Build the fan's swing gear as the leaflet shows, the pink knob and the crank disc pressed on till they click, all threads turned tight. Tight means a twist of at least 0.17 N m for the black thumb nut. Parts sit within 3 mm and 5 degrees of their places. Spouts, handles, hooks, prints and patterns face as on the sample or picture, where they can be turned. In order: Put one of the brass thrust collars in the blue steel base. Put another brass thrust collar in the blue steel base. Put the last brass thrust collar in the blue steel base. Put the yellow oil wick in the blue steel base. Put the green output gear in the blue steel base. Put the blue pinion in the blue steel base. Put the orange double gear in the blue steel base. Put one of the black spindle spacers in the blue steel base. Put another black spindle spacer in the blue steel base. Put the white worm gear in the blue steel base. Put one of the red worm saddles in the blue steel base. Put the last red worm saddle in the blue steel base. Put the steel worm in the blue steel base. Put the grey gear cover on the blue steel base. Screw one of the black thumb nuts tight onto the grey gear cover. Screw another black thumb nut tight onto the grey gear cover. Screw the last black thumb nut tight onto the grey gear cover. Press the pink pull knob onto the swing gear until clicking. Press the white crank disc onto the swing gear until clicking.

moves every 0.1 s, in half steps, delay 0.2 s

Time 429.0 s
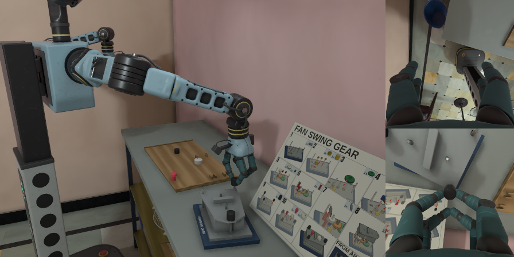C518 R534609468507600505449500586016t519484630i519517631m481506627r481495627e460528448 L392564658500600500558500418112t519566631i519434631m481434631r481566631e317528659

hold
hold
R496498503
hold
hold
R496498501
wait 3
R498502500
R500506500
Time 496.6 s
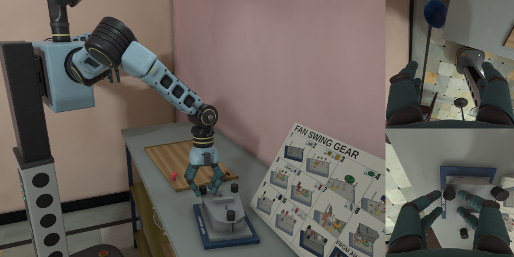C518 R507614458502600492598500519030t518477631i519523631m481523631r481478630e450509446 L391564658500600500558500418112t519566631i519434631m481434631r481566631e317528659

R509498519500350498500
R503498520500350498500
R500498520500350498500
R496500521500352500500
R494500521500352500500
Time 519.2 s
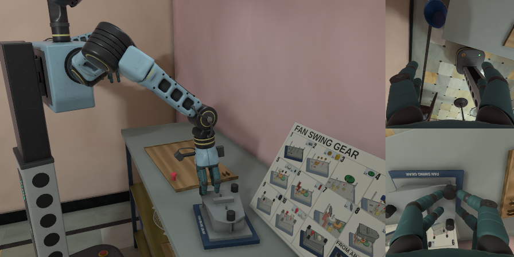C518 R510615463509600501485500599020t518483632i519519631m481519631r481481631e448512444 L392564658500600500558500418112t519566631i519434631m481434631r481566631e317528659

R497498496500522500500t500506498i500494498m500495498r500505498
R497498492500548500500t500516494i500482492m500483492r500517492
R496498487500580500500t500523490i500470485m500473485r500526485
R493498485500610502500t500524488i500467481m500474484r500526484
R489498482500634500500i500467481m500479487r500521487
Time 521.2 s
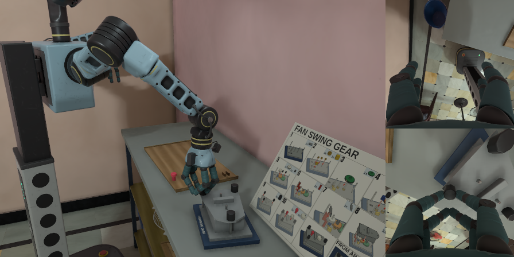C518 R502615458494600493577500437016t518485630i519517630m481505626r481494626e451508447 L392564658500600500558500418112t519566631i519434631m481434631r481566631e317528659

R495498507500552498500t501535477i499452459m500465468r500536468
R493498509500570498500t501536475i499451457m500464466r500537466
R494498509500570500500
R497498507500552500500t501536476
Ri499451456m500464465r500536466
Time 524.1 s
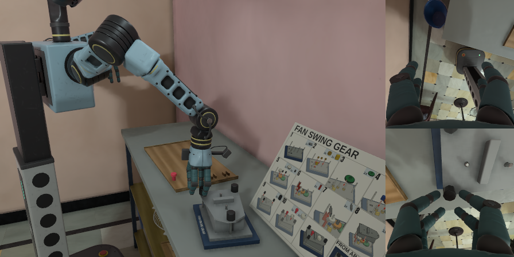C518 R501615461491600499517500401032t518476631i519524631m481518629r481482629e452508447 L392564658500600500558500418112t519566631i519434631m481434631r481566631e317528659

hold
hold
R496484501
R498464500
R498438500
R495422509500494498500
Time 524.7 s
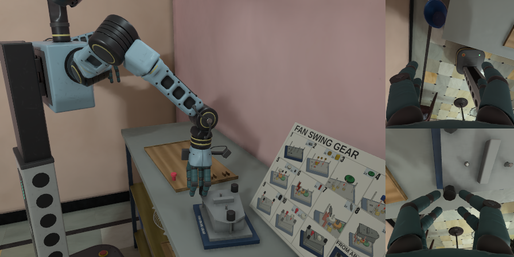C518 R501615461491600499517500401031t518476631i519524631m481523631r481477631e452507447 L392564658500600500558500418112t519566631i519434631m481434631r481566631e317528659

R482442550503472493500e475454510
R468476593504446487500e486466511
R455508628507426484500
R448522643509416482500
R447528647513412483500
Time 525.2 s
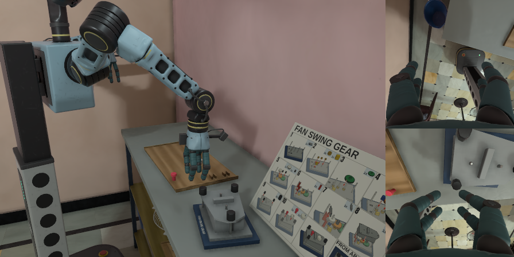C518 R500604465494600498524500403031t518476631i519524631m481523631r481477631e447500448 L391564658500600500558500418112t519566631i519434631m481434631r481566631e317528659

R444532646515412483500
R444536642520412486500
R445540640520414488500
R448546631521418490500
R452552618519426493500
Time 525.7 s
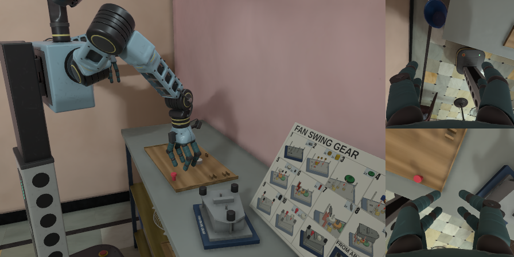C518 R490609496505600506577499436031t518476631i519524631m481523631r481477631e451503449 L391564658500600500558500418112t519566631i519434631m481434631r481566631e317528659

R463552588515444495500
R475546557511464496500
R487530531
R492516512504492499500
hold
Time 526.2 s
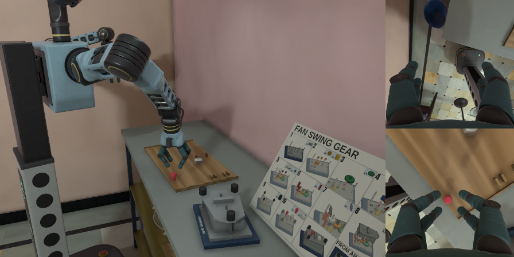C518 R481619518504598519597500478031t518476631i519524631m481523631r481477631e459520449 L392564658500600500558500418112t519566631i519434631m481434631r481566631e317528659

hold
hold
hold
R500510500
R500522500
R500530500
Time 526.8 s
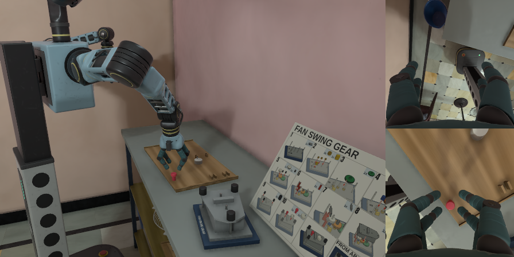C518 R480621519504598521598500481031t518476631i519524631m481523631r481477631e460522449 L391564658500600500558500418112t519566631i519434631m481434631r481566631e317528659

R500532498
R498526498
R498518498
hold
hold
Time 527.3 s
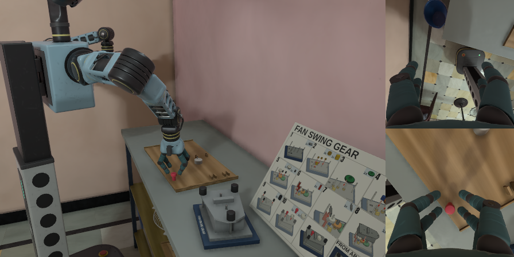C518 R481626519503598521598500481031t518476631i519524631m481523631r481477631e461527449 L391564658500600500558500418112t519566631i519434631m481434631r481566631e317528659

hold
hold
Rt501504500i500496500m500495500r500504500
hold
Rt500504500i500496500r500504500
Rt500504500i500496500m500495500r500504500
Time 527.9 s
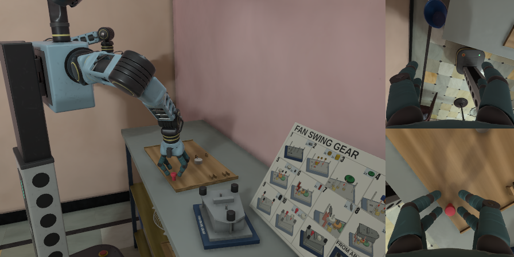C518 R481628519504598521598500481028t518478631i519522631m481521631r481478631e461528449 L391564658500600500558500418112t519566631i519434631m481434631r481566631e317528659

Rt500504500i500496500m500495500r500504500
Rt500504500i500496500r500504500
Rt500504500i500496500m500501500r500499500
Rt500504501i500496501m500501500r500499500
Rt500504501i500496501
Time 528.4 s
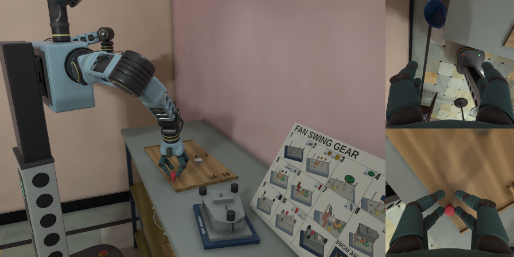C518 R481628519504598521598500481017t519484631i519517631m481517631r481482631e461528449 L391564658500600500558500418112t519566631i519434631m481434631r481566631e317528659

Rt500504500i500496500
Rt500506500i500494500
Rt500506500i500494500
Rt500505500i500495500
Rt500502500m500499500r500501500
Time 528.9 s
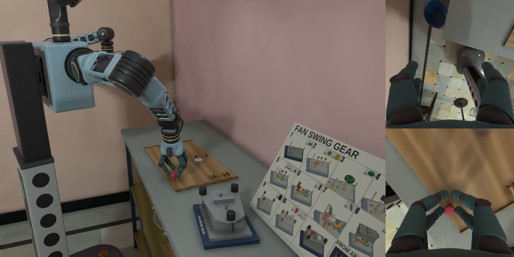C518 R481628519504598521598500481003t519491631i519510631m481518631r481481631e461528449 L391564658500600500558500418112t519566631i519434631m481434631r481566631e317528659

Rt500504498i500494497m500492498r500507498
Rt500502500i500496500m500495500r500505500
Rt500502499i500497499m500498499r500502499
Rt500504498i500494497m500495498r500505498
R500494498i500494497r500505498
R500482498
R508462488500498498500
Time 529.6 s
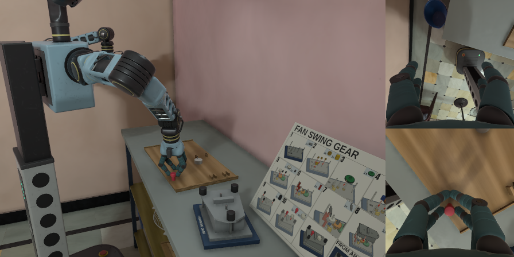C518 R481628519504598521598500481000t519494632i519507632m481516631r481482631e461528449 L391564658500600500558500418112t519566631i519434631m481434631r481566631e317528659

R519442468500492498500
R534434441500486500500t500503499
R552434414500480500500i500495498
R567442395500476500500
R575450385500474500500
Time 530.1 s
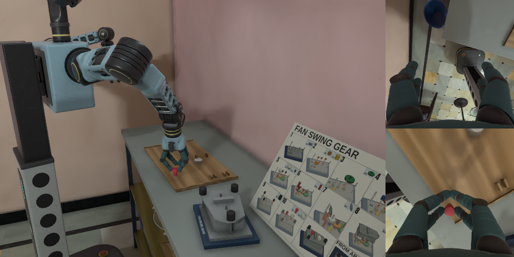C518 R482622517504598521599500483000t519495631i519507631m481516631r481482631e459518449 L391564658500600500558500418112t519566631i519434631m481434631r481566631e317528659

R578460379500472500500
R578466377500472500500
R578472375500470500500t500502499i500496498
R578476375500470500500
R576482377500470500500
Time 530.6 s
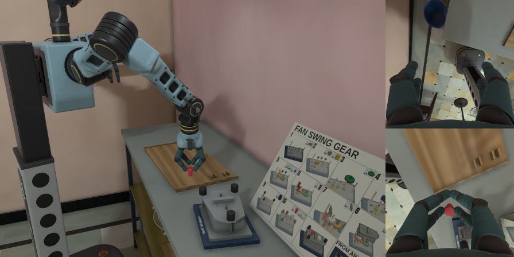C518 R498611493500598521600500502000t519495631i519507631m481516631r481482631e452506448 L391564658500600500558500418112t519566631i519434631m481434631r481566631e317528659

R574486379500472500500
R565492393500474498500i500496498
R550498416498480498500
R533504444498486498500
hold
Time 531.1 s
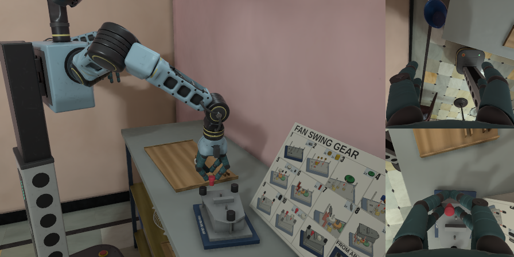C518 R513607469495598521598500521000t519494631i519507631m481516631r481482631e452513445 L392564658500600500558500418112t519566631i519434631m481434631r481566631e317528659

hold
hold
hold
hold
hold
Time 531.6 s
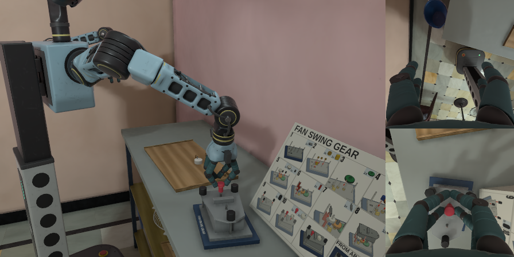C518 R518608462495598520596500527000t519494631i519507631m481516631r481482631e454516445 L392564658500600500558500418112t519566631i519434631m481434631r481566631e317528659

hold
R498502500
R498504500
R498506500
R498506498
R498506498
R498506498i500497498
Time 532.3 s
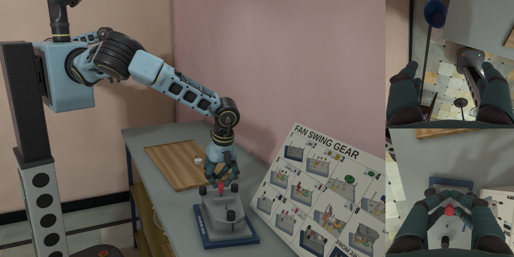C518 R518608462495598520596500527000t519494631i519507631m481516631r481482631e454517445 L392564658500600500558500418112t519566631i519434631m481434631r481566631e317528659

R498508500
R498508500t500502498
R498508500
R498508500t500501499
R498508500
